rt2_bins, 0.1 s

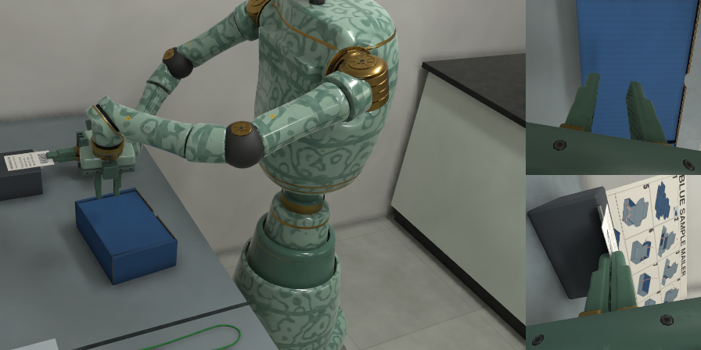R 655 -246 76, 100 6 0, 0 0 100, 0. L 573 71 159, -2 -17 -98, -100 6 1, 28. Base. Camera 810 1218 945, -41 -75 -52, -90 41 12

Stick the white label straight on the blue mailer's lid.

0 119 128 131 128 128 128 254 128 128 128 128 128 128 189 128 128 128
